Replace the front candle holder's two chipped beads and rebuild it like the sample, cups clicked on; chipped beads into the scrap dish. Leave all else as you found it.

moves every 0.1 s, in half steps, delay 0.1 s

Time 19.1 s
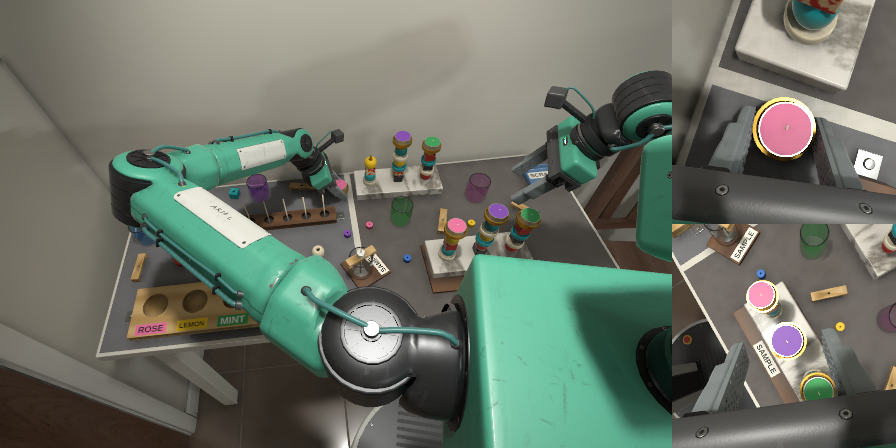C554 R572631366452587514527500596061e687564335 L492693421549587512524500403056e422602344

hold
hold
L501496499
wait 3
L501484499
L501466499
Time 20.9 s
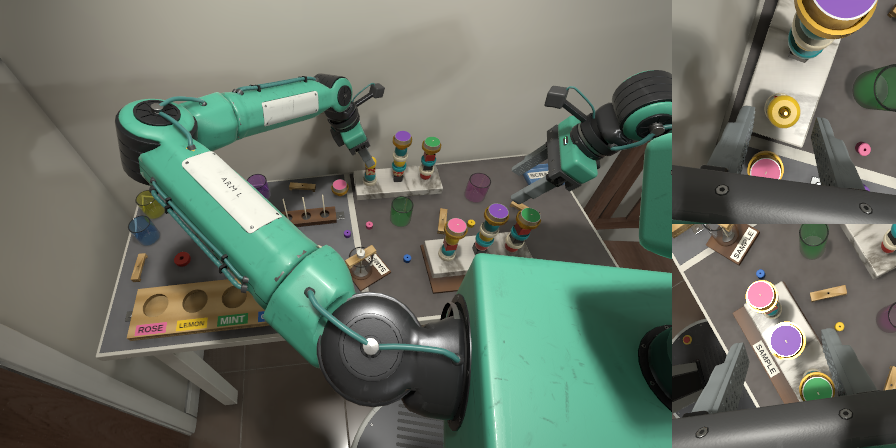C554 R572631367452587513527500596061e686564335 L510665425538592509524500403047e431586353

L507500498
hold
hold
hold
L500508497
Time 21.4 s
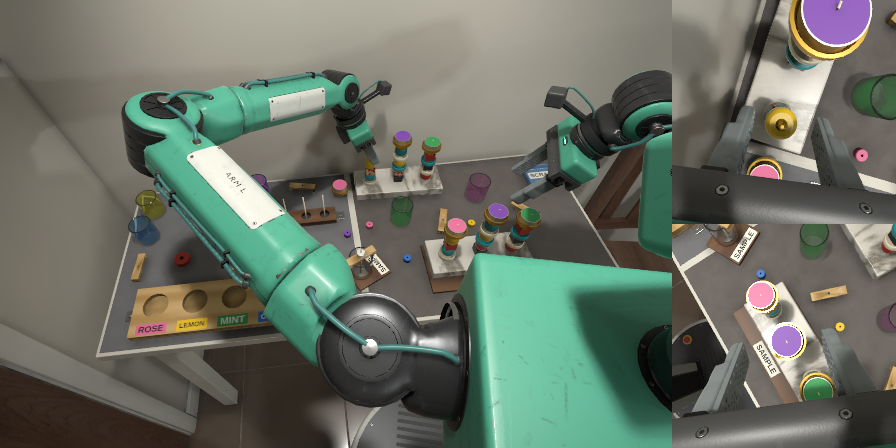C554 R572631366452587513527500596061e686564335 L512665425537593509524500403047e432585354

L500520497
L501528499
L501528499
L500522497
L501514499
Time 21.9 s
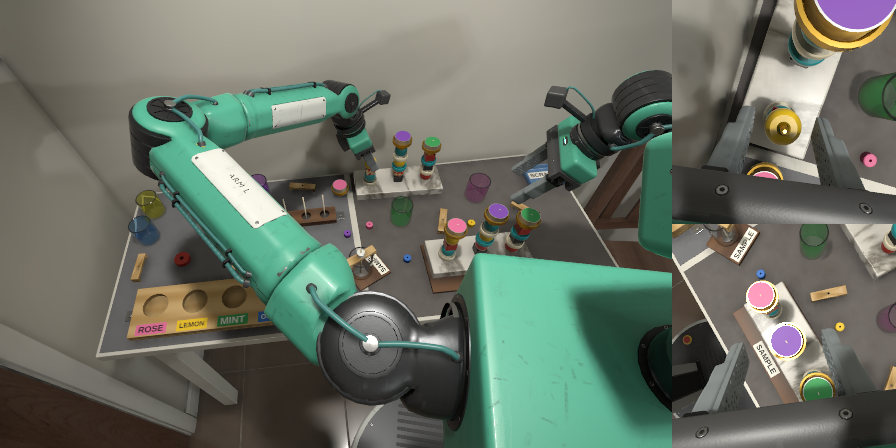C554 R572631367452587513527500596061e687564335 L512671425537593509524500403047e433588355

L503506497
hold
hold
L501498499500500500469
hold
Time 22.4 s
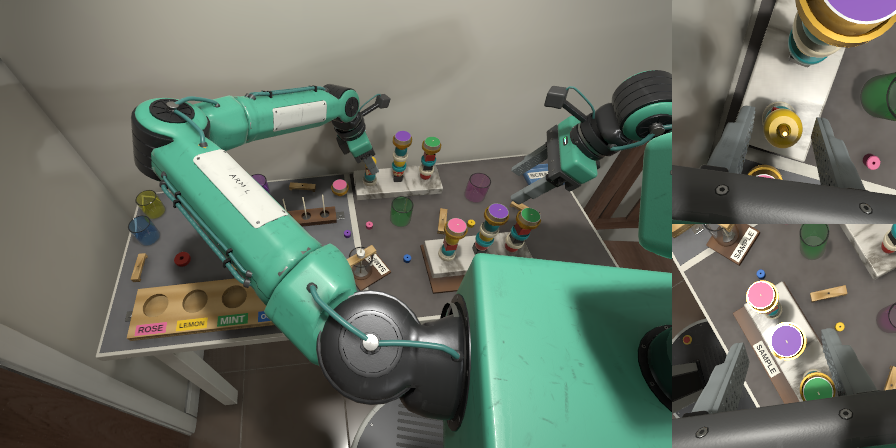C554 R572631366452587514527500596061e686564335 L512673425537593509524500403047e433589356

hold
hold
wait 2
L500480497
L500458497
L503434497e500474494
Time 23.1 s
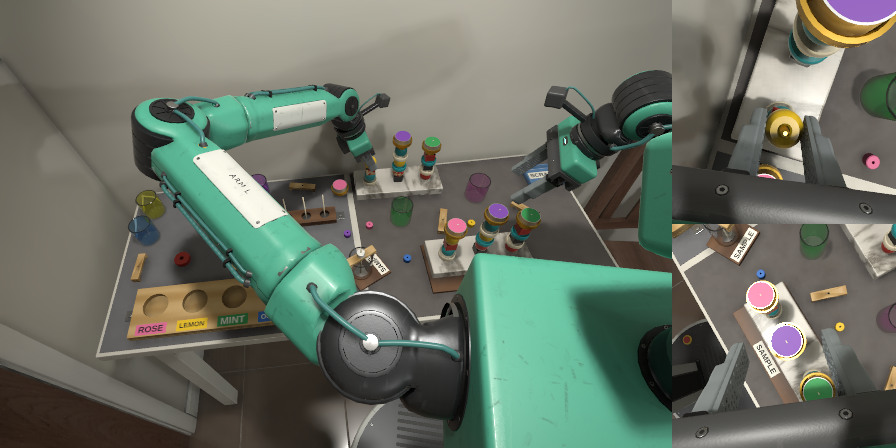C554 R572631367452587513527500596061e687564335 L512671425537593509524500403028e433589355

L503420494e500466492
L503432481
L507458463
L510494436
L513528417
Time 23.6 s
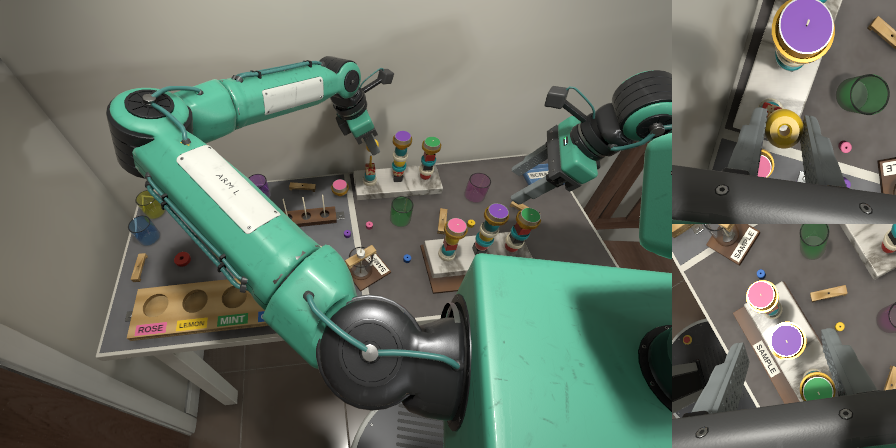C554 R572631366452587513527500596061e687564335 L513655421537593509524500403028e430582351

L513552417
L511568429
L507582457
L503594481e509544519
L501584496
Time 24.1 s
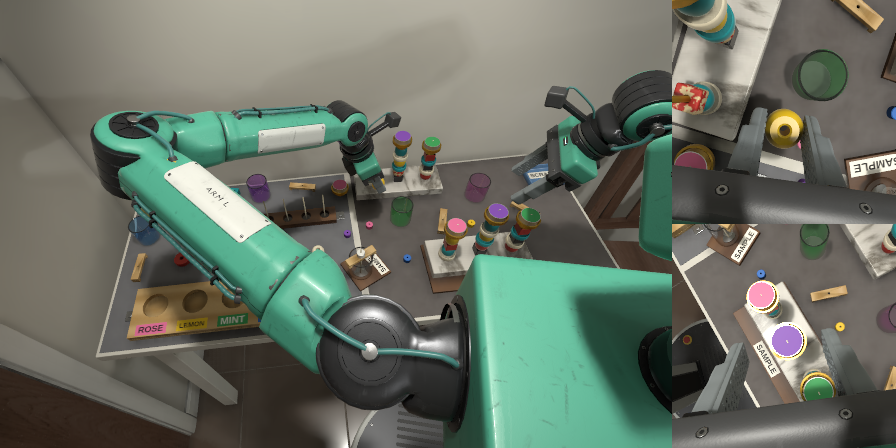C554 R572631366452587514527500596061e687564335 L515671403537593509524500403028e425588346

L501568499
L501544496
L501524496
L501508499
L501502499
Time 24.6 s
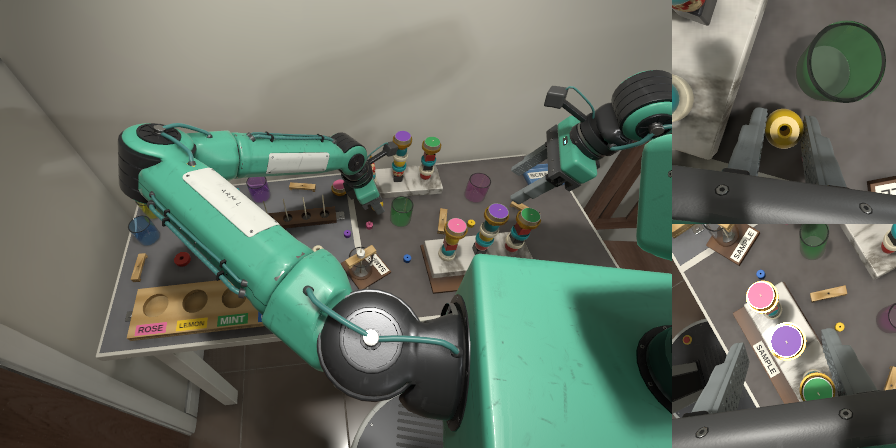C554 R572631366452587514527500596061e686564335 L515688402537593509524500403028e427595350

hold
hold
L501510499
L501522499
L500522497
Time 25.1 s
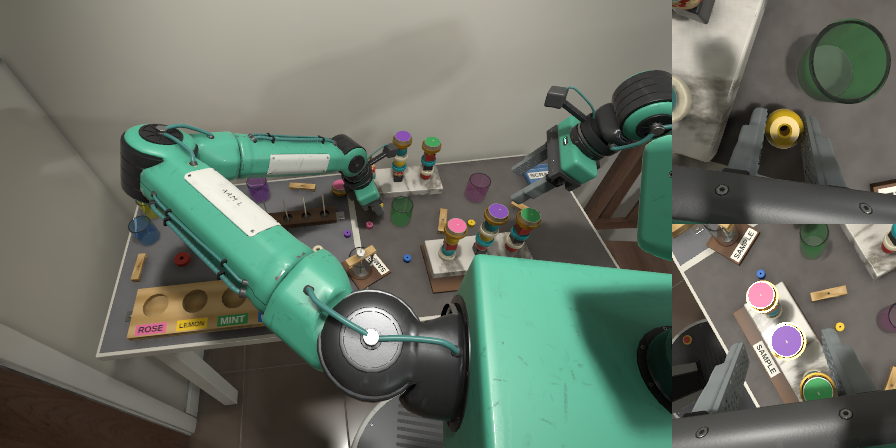C554 R572631366452587514527500596061e687564335 L515690403537593509524500403028e427596351

L500518497
L501510499
L501502499500500500513
hold
hold
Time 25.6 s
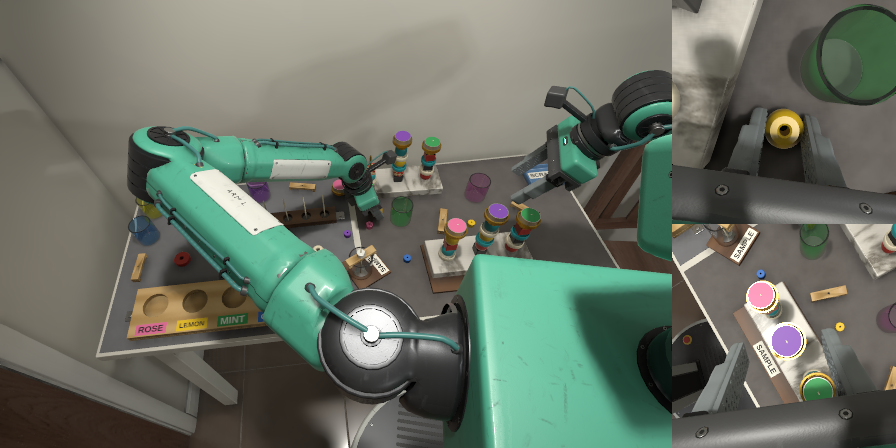C554 R572631366452587514527500596061e687564335 L515694403537593509524500403028e428598352

hold
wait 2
L500482497
L500466497
L501446499
L504426498
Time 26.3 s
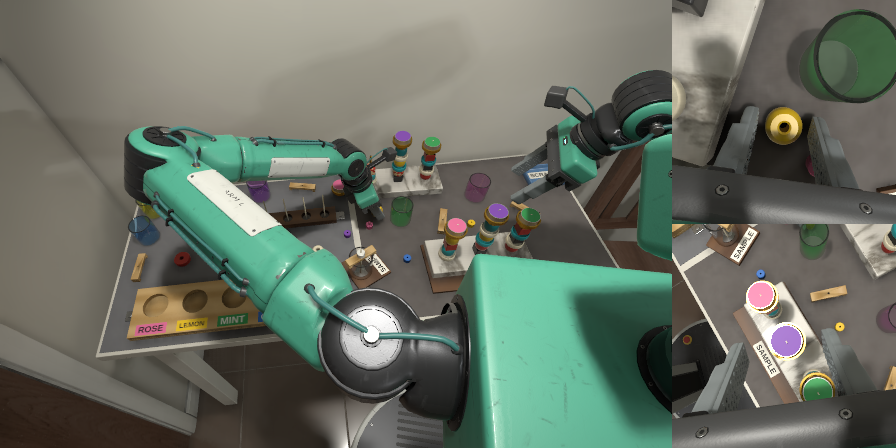C554 R572631366452587513527500596061e687564335 L515691403537593509524500403041e427597351

L503418497
L500418500
L499420510e498472493
L498426526499500501503
L495438550
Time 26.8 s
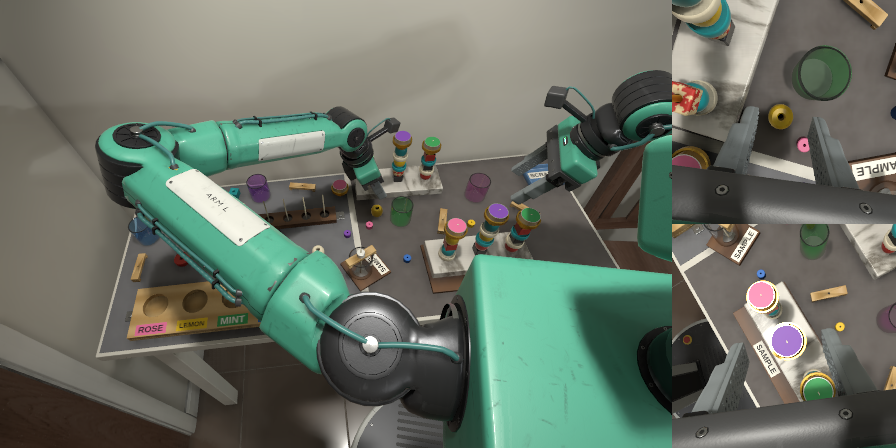C554 R572631366452587514527500596061e687564335 L515670404537593509524500403041e424590346

L492454568
L491476575
L492500571
L494522548e527508530
L495536526503498500500e518506519
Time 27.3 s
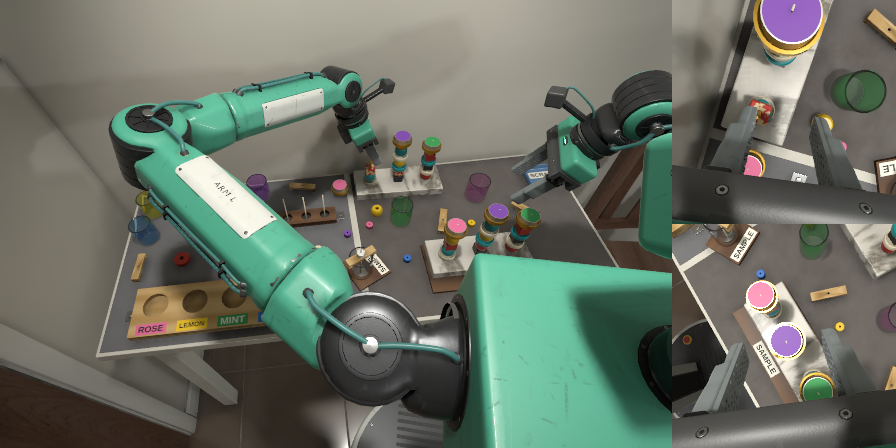C554 R572631367452587514527500596061e686564335 L512660421536593508524499403044e429588352

L498530509e510512512
L500518500e508512510
L501508499
hold
hold
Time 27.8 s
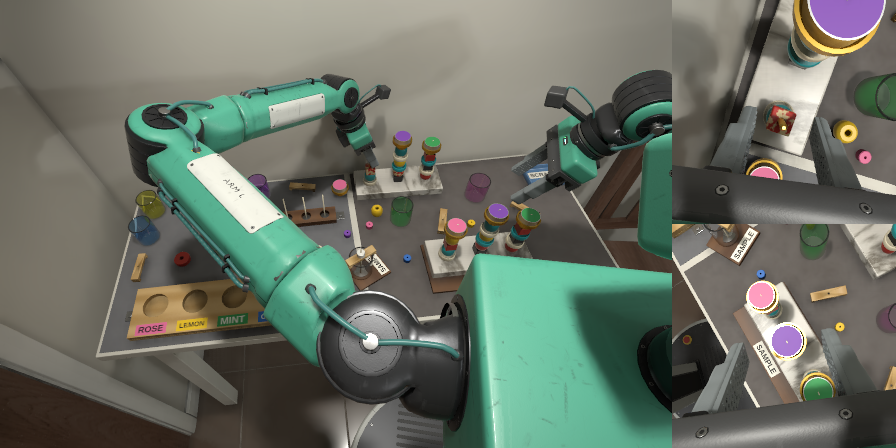C554 R572631366452587514527500596061e686564335 L512667425536593509525500403044e432590354

hold
L503510497
L503526497
L500538497
L500542497
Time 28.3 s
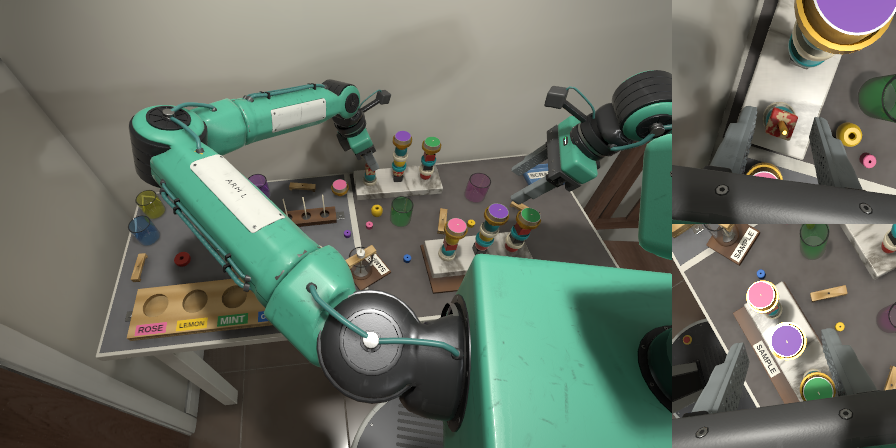C554 R572631366452587514527500596061e687564335 L512672425536593509525500403044e432591355

L501532499
L501520499
L500508497
hold
hold
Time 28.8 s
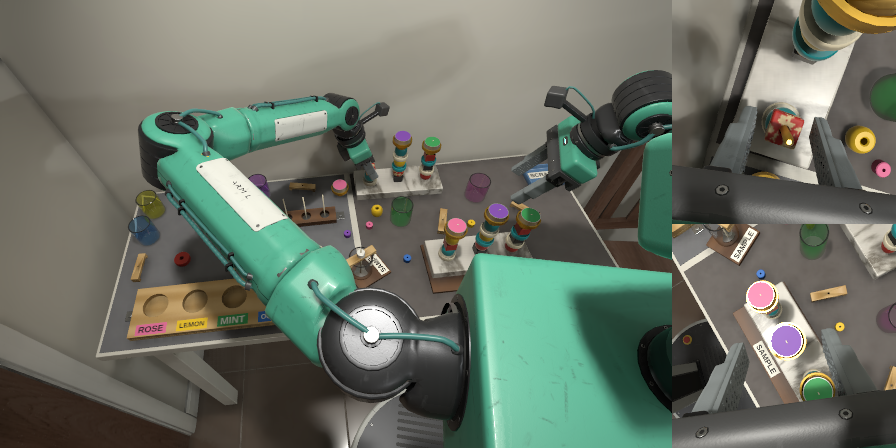C554 R572631366452587514527500596061e686564335 L512679425536593509525500403044e433595356

L501496499500500500466
hold
hold
hold
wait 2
L503482497
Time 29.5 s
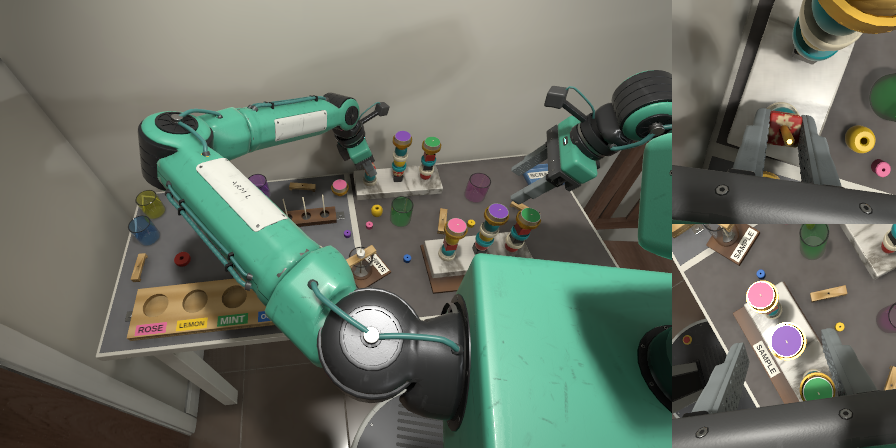C554 R572631366452587514527500596061e687564335 L512678425536593509525500403023e433595356

L503460497e500480497
L500436497
L500418497
L503408497
L504410498e503464494
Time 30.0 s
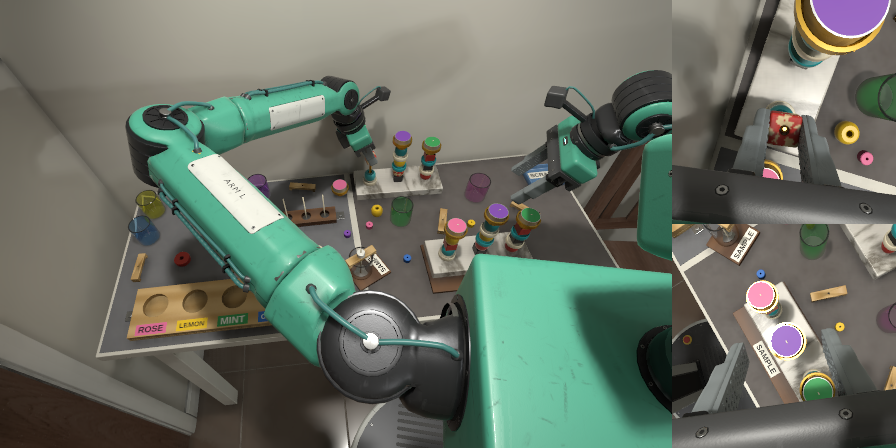C554 R572631366452587514527500596061e687564335 L512666425537593509525500403023e431590354

L511412499e507464498
L524414500
L550434499499502501500
L574460500500504500500
L593488501500504500500
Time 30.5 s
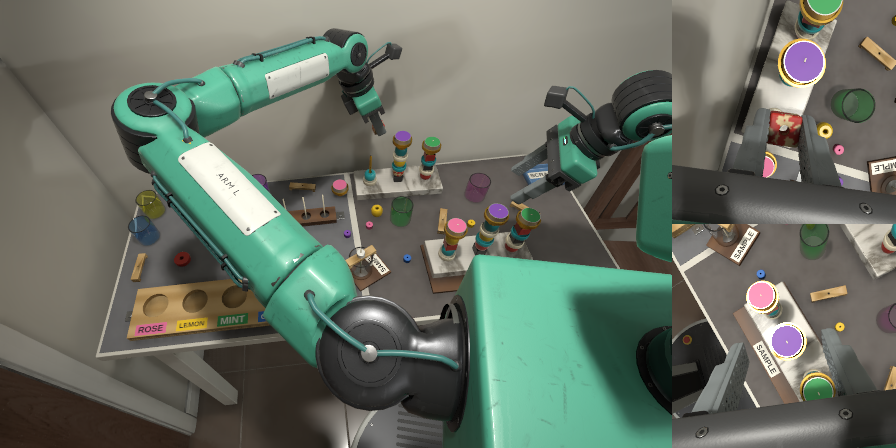C554 R572631366452587514527500596061e687564335 L517643425536593509524500403023e434581354

L602514501500504500500e570490553
L602528501501504499500e576492553
L602532501503504500500e576502550
L600532500501504501500e577514549
L600532500500504500500e583514546
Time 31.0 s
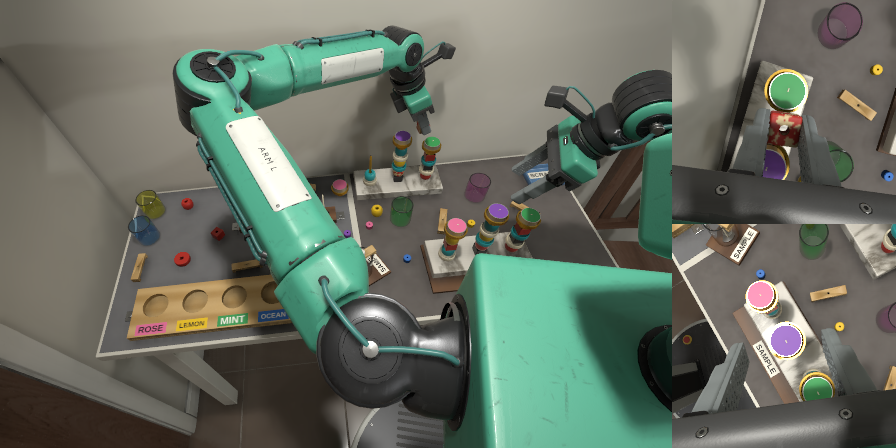C554 R572631366452587513527500596061e686564335 L545647427536593507520500402023e452578367

L599532501501504499500e584514542
L599532501501504499500e589516538
L600532500501504499500
L602532501501504499500
L601532503501504499500
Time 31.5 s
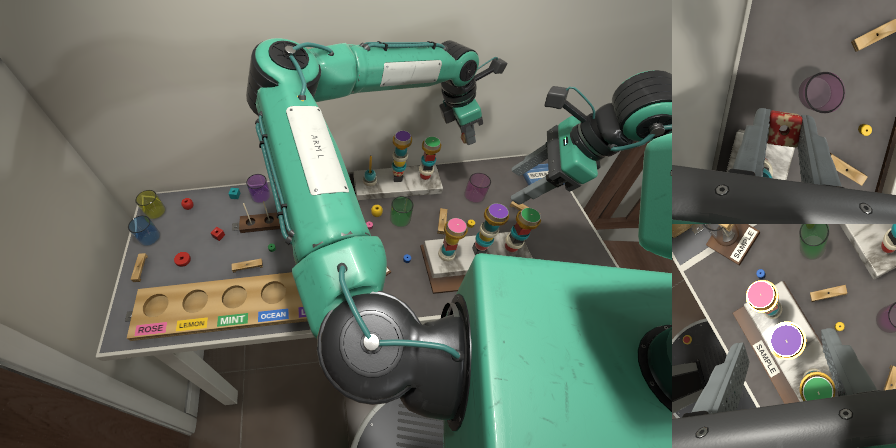C554 R572631366452587514527500596061e686564335 L573657428537593506516500401023e475582378

L599532501500504500500e599528520
L598532500500504500500e601528514
L596532501503504500500
L589542500503504500500
L575552501
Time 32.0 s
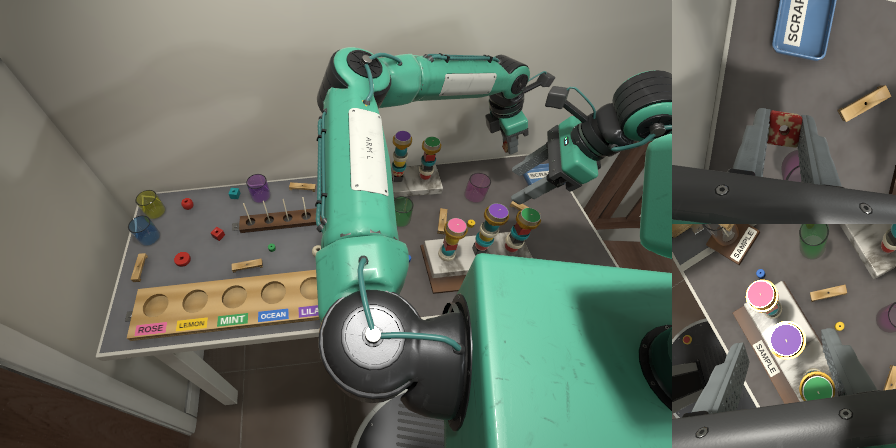C554 R572631366452587514527500596061e686564335 L601667429537593504512499401023e502590383

L550558499501502499500
L525554499
L508538500e521528498
L500524497e513516498
L497510497
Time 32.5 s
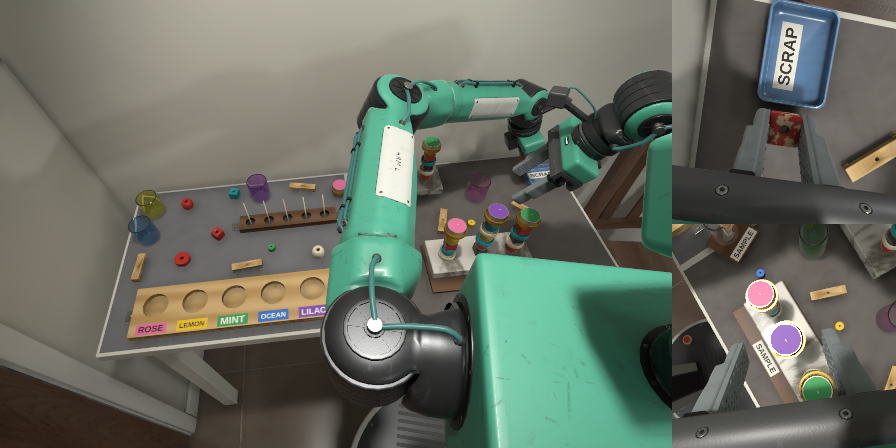C554 R572631366452587514527500596061e686564335 L614681430537593504510500401023e516602383

hold
hold
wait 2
L494496500
hold
L496498499
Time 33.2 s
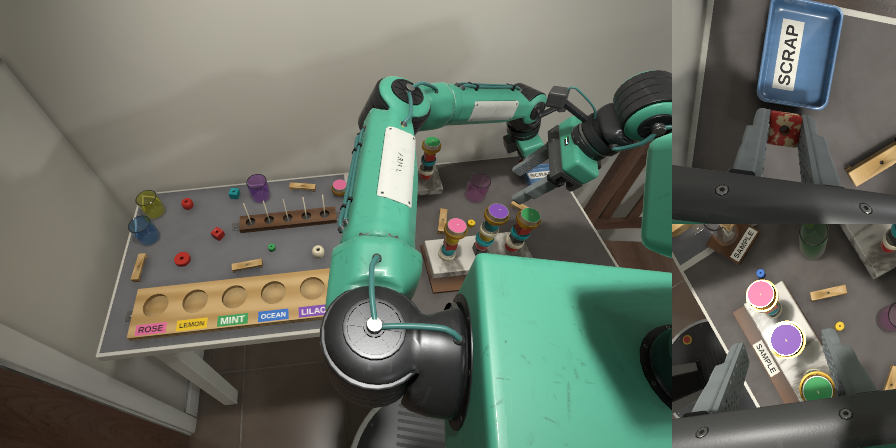C554 R572631366452587514527500596061e687564335 L613682430537593504510500401023e516602383

hold
hold
L514502497
L529506494
L542512495
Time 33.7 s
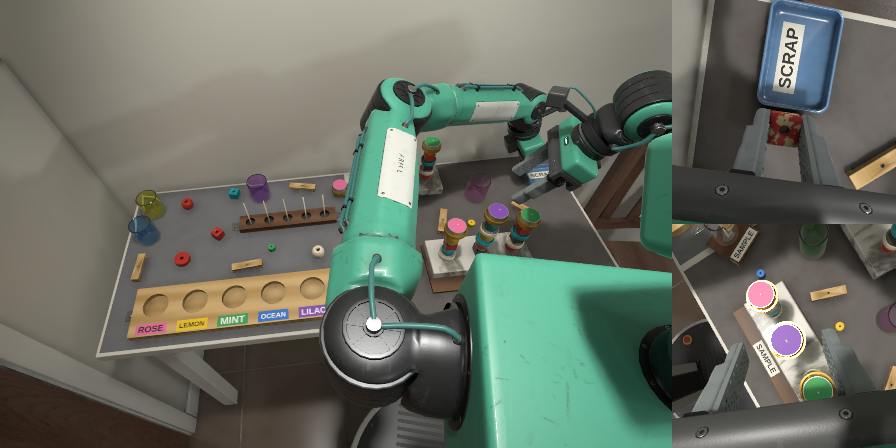C554 R572631366452587514527500596061e687564335 L615683430537593504510500401023e517603383

L547520497500498500500
L529530494
L510536495
L499530499
L496520499
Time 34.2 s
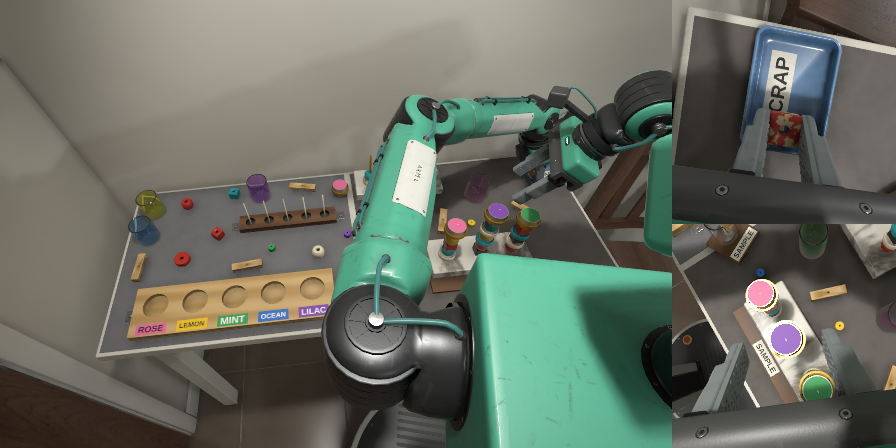C554 R572631366452586514527500596061e686564335 L623691430537593504511500401023e527610381

L497508497
L500500497500500500510
L500498497500500500506
hold
hold
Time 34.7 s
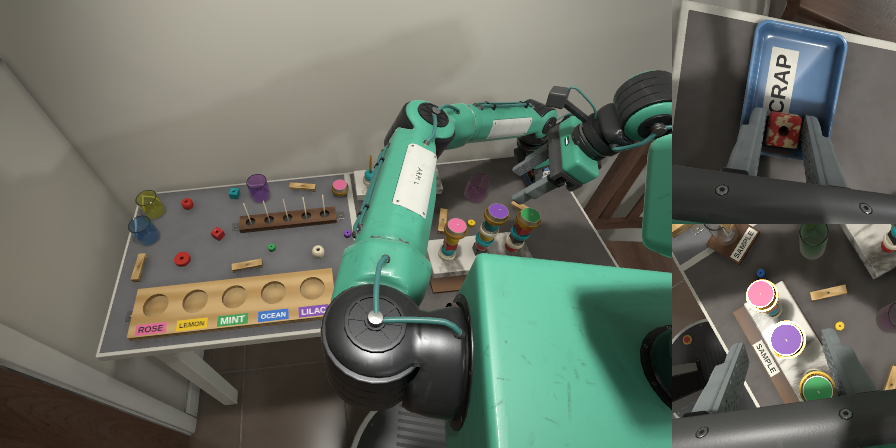C554 R572631366452586514527500596061e686564335 L623693430537593504511500401029e528612380

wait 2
L497480497e503484500
L496460499
L491436498
L481422494
L453426489
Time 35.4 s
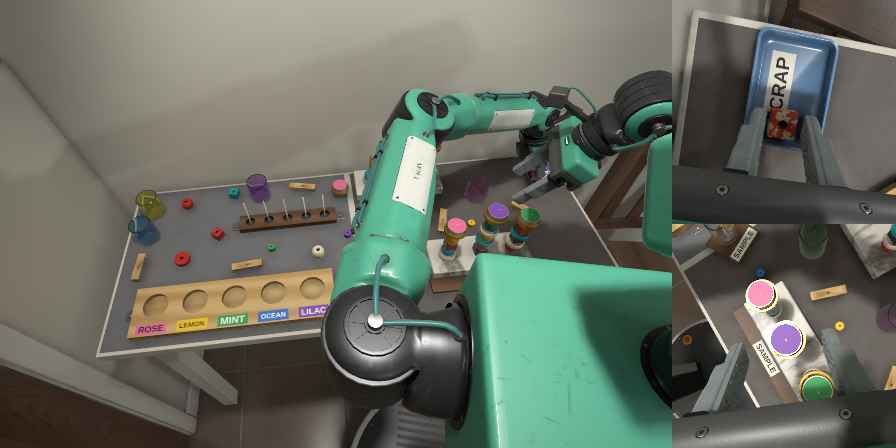C554 R572631366452586514527500596061e687564335 L623685429537593504511500401029e526606381

L424444482500500500515
L404454480e404450510
L398460478e400456503
L398464478e401462496
L398464478
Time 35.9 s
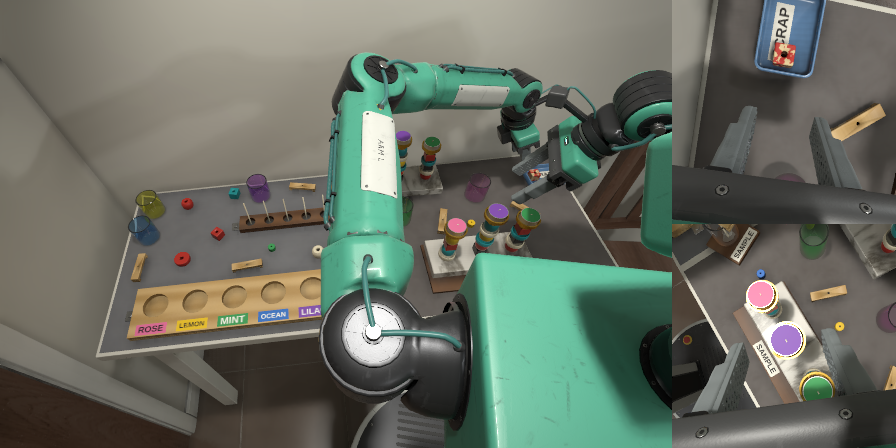C554 R572631366452586514527500596061e687564335 L603670425537593505511501401044e502591384

L398464478
L398464478
L398464478e407478474
L398464478e409476469
L398464478
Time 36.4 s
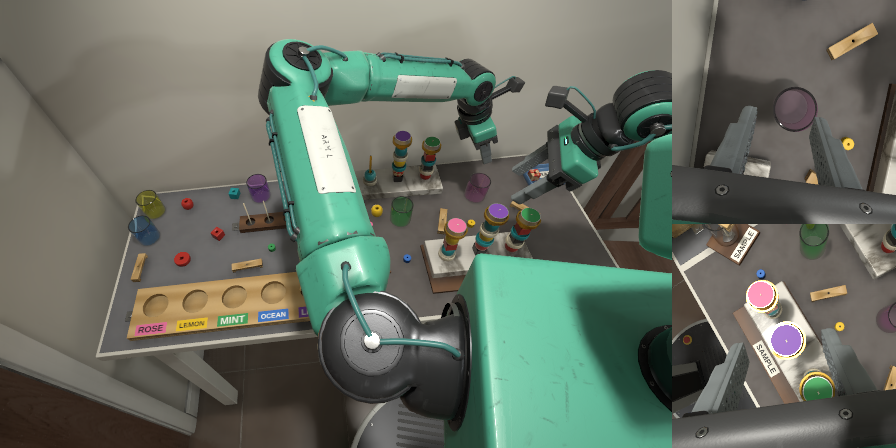C554 R572631366452587514527500596061e687564335 L575660419537593505511501401044e474582378

L398464478
L398464478499498501500
L400464479499494501500e414490449
L400464479499488501500e418492444
L400462479499482501500e421492438
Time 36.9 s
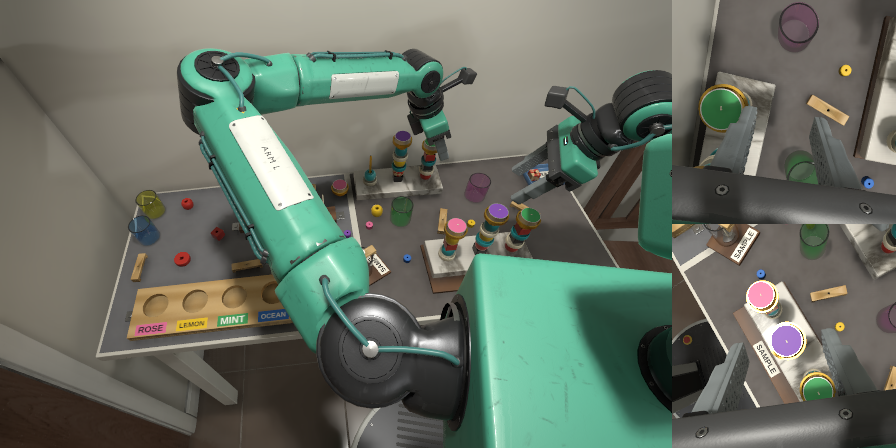C554 R572631366452587513527500596061e687564335 L547650413537593506514501401044e448578365

L400462479500480500500e425496434
L400462479500482500500
L401464480499482501500
L400464482499480501500
L400470482500480500500
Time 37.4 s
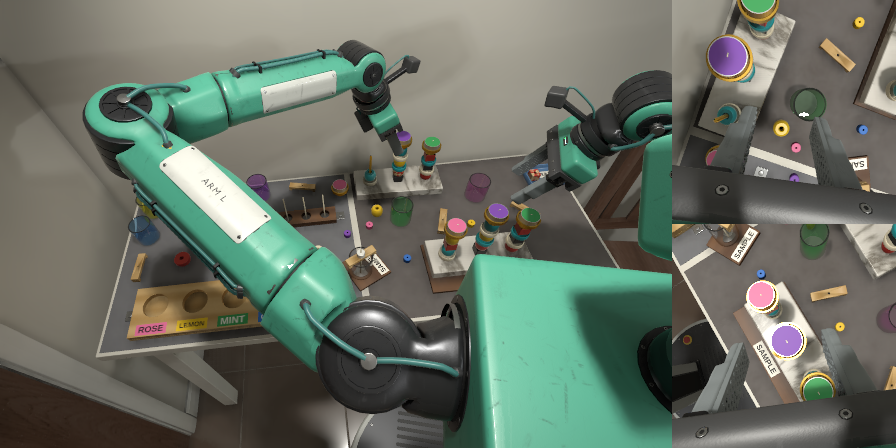C554 R572631366452587514527500596061e687564335 L519640407536593512531500405044e426578345

L398478478500482500500e446524423
L398494478499480501500
L398512478499480501500
L400530479499482501500
L404540480501482501500
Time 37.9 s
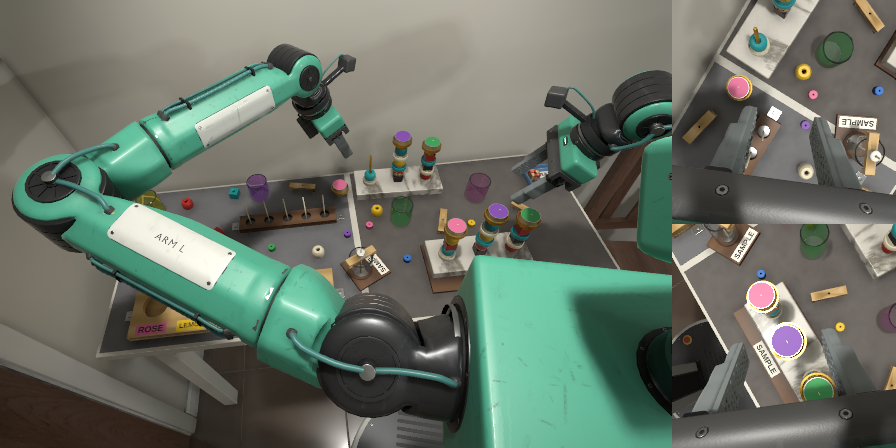C554 R572631366452587514527500596061e687565335 L491637402533593518548500412044e411588323

L409546481501482501500
L410548480499482501500
L410548480499482501500
L407548480500482500500
L407548480500484500500
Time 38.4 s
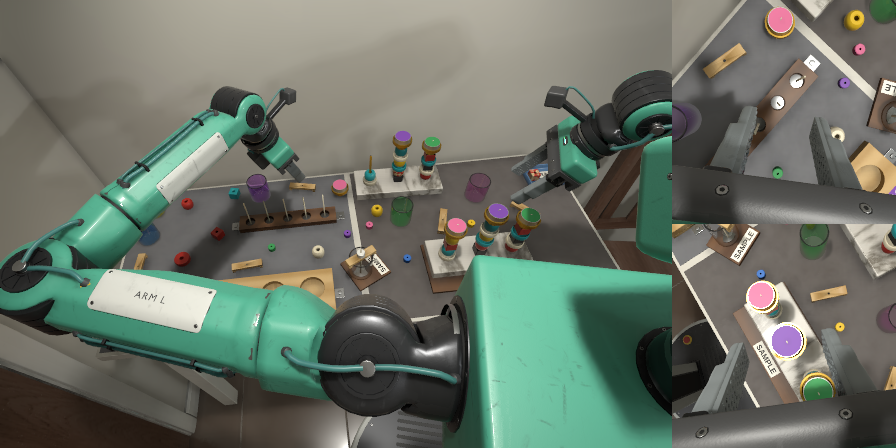C554 R572631366452587514527500596061e687565335 L464651397529593523563500422044e404604302

L407548480500484503500e496536445
L409548481500482503500e498534446
L411546481500482500500e501532452
L408550479500482500500
L410548480501482501500
